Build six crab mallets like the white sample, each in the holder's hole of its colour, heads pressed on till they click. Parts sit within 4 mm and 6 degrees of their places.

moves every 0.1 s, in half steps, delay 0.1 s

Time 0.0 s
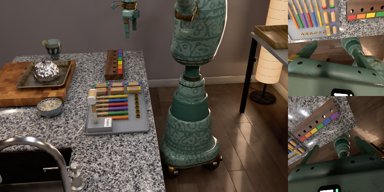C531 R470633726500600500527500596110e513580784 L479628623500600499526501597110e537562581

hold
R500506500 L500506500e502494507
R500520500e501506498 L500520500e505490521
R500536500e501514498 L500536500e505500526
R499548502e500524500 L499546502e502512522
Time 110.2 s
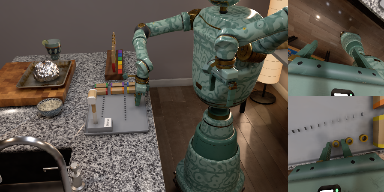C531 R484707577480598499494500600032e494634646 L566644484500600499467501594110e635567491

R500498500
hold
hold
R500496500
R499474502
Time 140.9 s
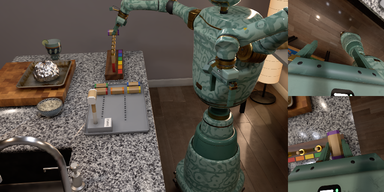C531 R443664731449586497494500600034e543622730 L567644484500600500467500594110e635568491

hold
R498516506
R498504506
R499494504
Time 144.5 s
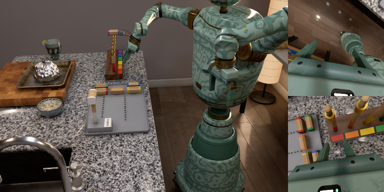C531 R465681649450587498494499600042e521623718 L566643484500600499467501594110e635567491

R536540413
R538542414
R539540416
R534534428
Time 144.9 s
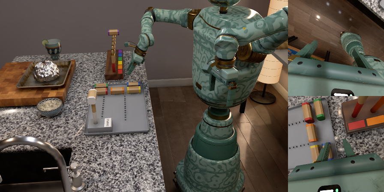C531 R473690630451587498494499600042e508626703 L566643484500600499467501594110e635567491

R530528445
R518514470
hold
hold
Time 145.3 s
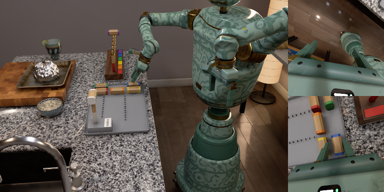C531 R477695620451587498494499600042e501631691 L566644484500600499467501594110e635567491

R500500500
R500504500
R502526501e500510500
R503548503e501520498
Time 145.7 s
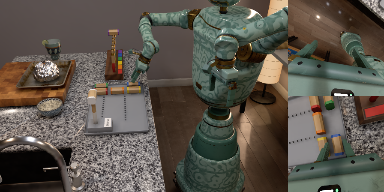C531 R477696620451587498494499600042e501631691 L566644484500600499467501594110e635567491

R501552503e501524496
R501542503e501522496
R502524501
hold
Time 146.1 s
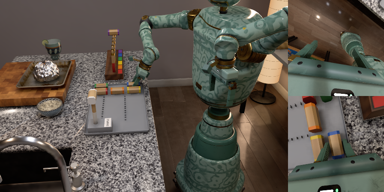C531 R478706621451587498494499600042e501635690 L566644484500600499467501594110e635568491

hold
R502500501500500500460
R500500500500500500460
R500498500500500500466
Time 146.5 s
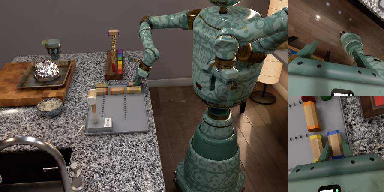C531 R478706621451587498494499600033e501636690 L566643484500600499467501594110e635568492

hold
R500494500
R500468500
R500438504
R493422523
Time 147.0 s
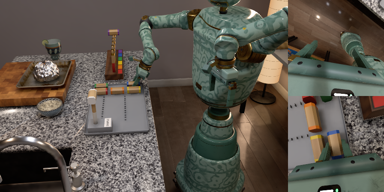C531 R478704620451587498494499600034e501635690 L566644484500600499467501594110e635568492

R485418545
R479422565
R477428577
R475432582
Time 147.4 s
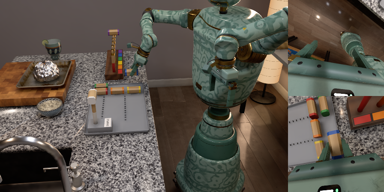C531 R475687629451587497494500600034e506626701 L566644484500600499467501594110e635568491

R474436584
R473440586
R470442587
R471446592
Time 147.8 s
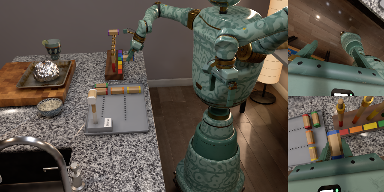C531 R470673647451587497494500600034e520621717 L566644484500600500467501594110e635568491

R470450594
R469454595
R469458595
R471464598
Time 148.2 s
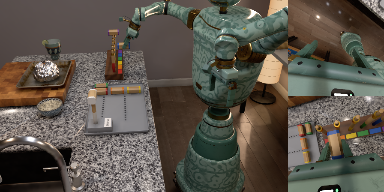C531 R463662667451587497494500600034e534621726 L566644484500600499467501594110e635568491

R470468600
R469472602
R467476601
R467482601
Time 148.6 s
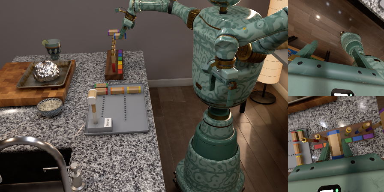C531 R457655689451587497494500600034e543621730 L566644484500600499467501594110e635568492

R470488600
R474494589
R480498569
R487500538
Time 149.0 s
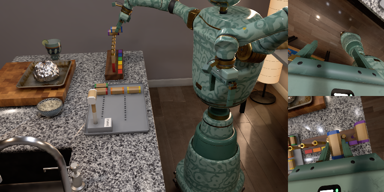C531 R451652708451587497494500600034e545621731 L566644484500600499467501594110e635568492

hold
hold
R501500498
R498502499
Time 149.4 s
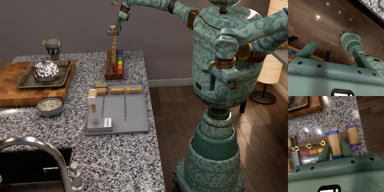C531 R449652715450587497494500600034e545621731 L566644484500600499467501594110e635568492

R487514499
R477528498
R479532498
R487528499
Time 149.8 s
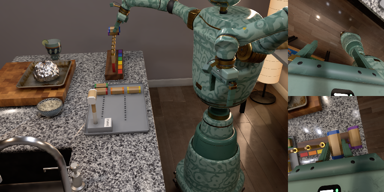C531 R446655715450587497494500600034e543621730 L566643484500600499467501594110e635568492

R496526500
R500524500
R502514501
hold
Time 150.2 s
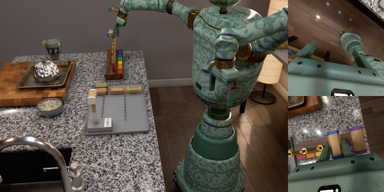C531 R444661715450587497494500600034e542621730 L566643484500600499467501594110e635568492

hold
R500502500
R500504500
R500516500
R500528500
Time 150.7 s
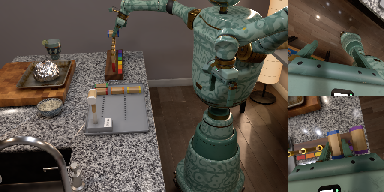C531 R444662715450586497494500600034e542621730 L566644484500600499467501594110e635568492

R502530501
R501532503
R501528503
hold
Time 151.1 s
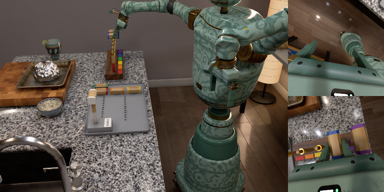C531 R445664715448586497494500600034e543622730 L567644484500600500467500594110e635568491

R499516504
R497504503
R497494503
R499488502
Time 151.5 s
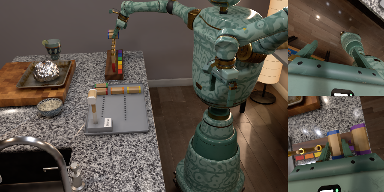C531 R444664715450586497494500600034e543622730 L566644484500600499467501594110e635568491

R502486501
hold
hold
hold
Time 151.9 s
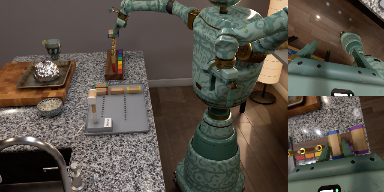C531 R444663715450587497494500600034e542621730 L566643484500600499467501594110e635568492

hold
hold
R501506498
R501512498500500500510
R500508500500500500508
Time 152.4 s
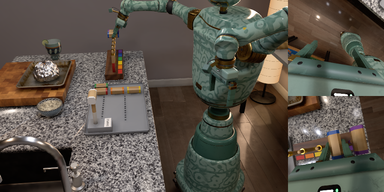C531 R444663715450587497494500600034e542621730 L566643484500600499467501594110e635568492

hold
hold
R503496499
R513472501
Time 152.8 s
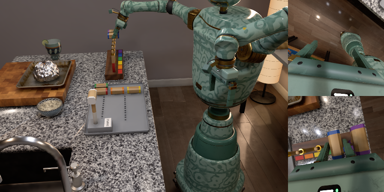C531 R444664715450587497494500600042e542622730 L566643484500600499467501594110e635568492

R520446499
R514442482
R498454461
R480470434
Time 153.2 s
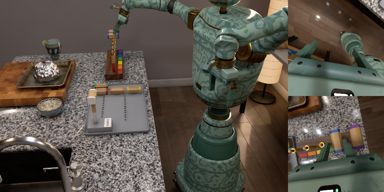C531 R447656714450587497494500600042e544621730 L566643484500600499467501594110e635568492

R467484412
R465496401
R469502398
R473510399
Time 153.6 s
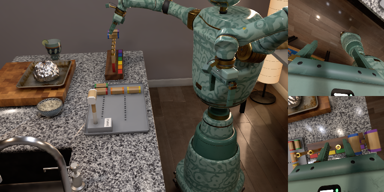C531 R442651699450587498494500600042e533620725 L566644484500600499467501594110e635568492

R474518400e445494464
R476524403
R478526401
R484534404
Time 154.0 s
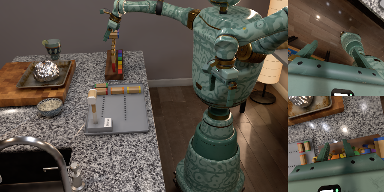C531 R435655675450587498495500600042e520619717 L566644484500600499467501594110e635568492

R487536405
R489542406
R491546407
R494550410
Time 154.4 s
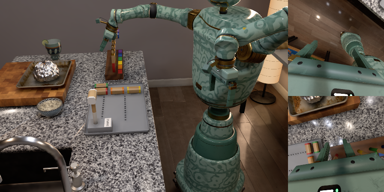C531 R432662656451587498495499600042e509621706 L566643484500600499467501594110e635568492

R497554413
R501560415e466518439
R502564417e471520442
R504568422e476528441
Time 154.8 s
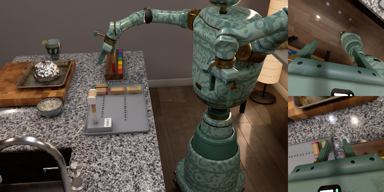C531 R430675634451587498495499600042e501625693 L566643484500600499467501594110e635568492

R508572430e479532443
R508568447
R507558466
R504532484
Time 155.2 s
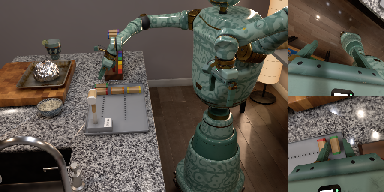C531 R431691620451587498495499600042e496632681 L566644484500600499467501594110e635568492

hold
hold
hold
R501526503
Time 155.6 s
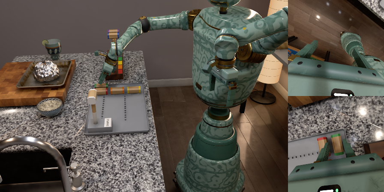C531 R432695618451587498494500600042e496634679 L566643484500600499467501594110e635568492

R501550503
R501552503
R501540503
R502524501
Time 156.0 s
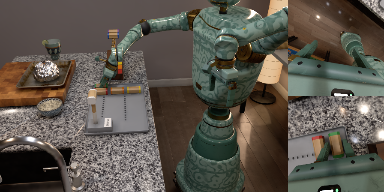C531 R432704618451587498494499600042e497638678 L566644484500600499467501594110e635568492

hold
hold
R502498501499500502460
R502498501499500502460
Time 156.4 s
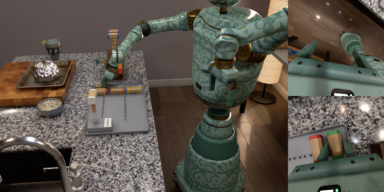C531 R432706618450587498494500600042e497639677 L566644484500600499467501594110e635568492

R502500501500500500460
R500500500500500500490
R500494500500500500490
R500470500500500500490
R499440502
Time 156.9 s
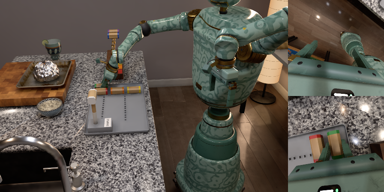C531 R432706618450587497494500600034e497639678 L566644484500600499467501594110e635568492

R498418512
R497408525e501452526
R495410541
R492414553
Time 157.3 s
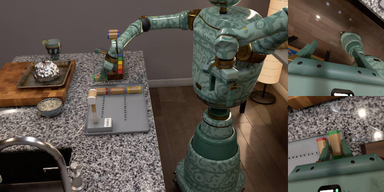C531 R431690620450586497494500600034e497632682 L566644484500600499467501594110e635568492

R494420564
R499424570
R501432575
R503438581
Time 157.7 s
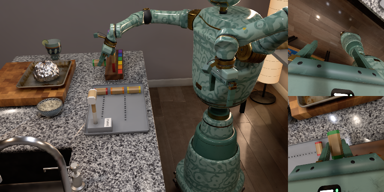C531 R431672634450586497494500600034e501624693 L566644484500600499467501594110e635568492

R508444585
R511448588
R515454589
R518458591
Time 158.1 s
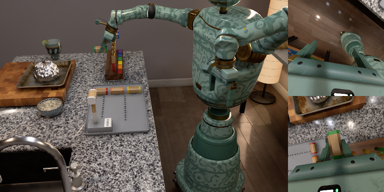C531 R432660652450586497494500600034e509620705 L566644484500600499467501594110e635568492

R524466593
R528472594
R532480596
R535486593
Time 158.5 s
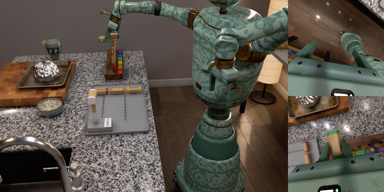C531 R437653672450586497494500600034e520619717 L566644484500600499467501594110e635568492

R539492592
R541498589
R539504575
R532508555
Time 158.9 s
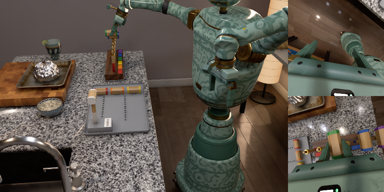C531 R444651689450586497494500600034e535620726 L566644484500600499467501594110e635568492

R518506531
hold
hold
hold
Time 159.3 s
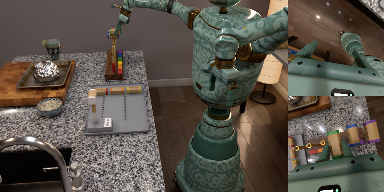C531 R450652699450586497494500600034e542621729 L566643484500600499467501594110e635568492

R487514499
R476528501
R476532501
R486526499
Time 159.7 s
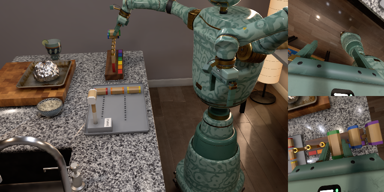C531 R448654699450587497494500600034e540621729 L566643484500600499467501594110e635568492

R496526499
R500524500
R502514501
hold
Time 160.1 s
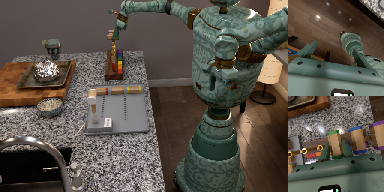C531 R445661699450586497494500600034e539621728 L566644484500600499467501594110e635568492

R500504500
hold
hold
R500516500
R500530500
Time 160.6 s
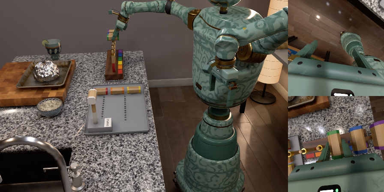C531 R445661699449586497494500600034e539621728 L566644484500600499467501594110e635568492

R501534503
R503536503
R499530502
R497526501
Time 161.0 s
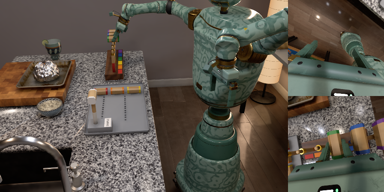C531 R446664699448585497494500600034e540621729 L567644484500600500467500594110e635568492

R497514503
R497502503
R497494501
R500488500
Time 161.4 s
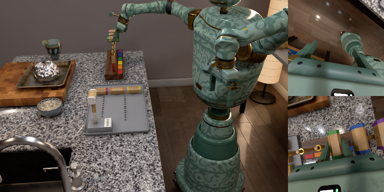C531 R445664699449586497494500600034e540622729 L566644484500600499467501594110e635568492

R502486501
hold
hold
hold
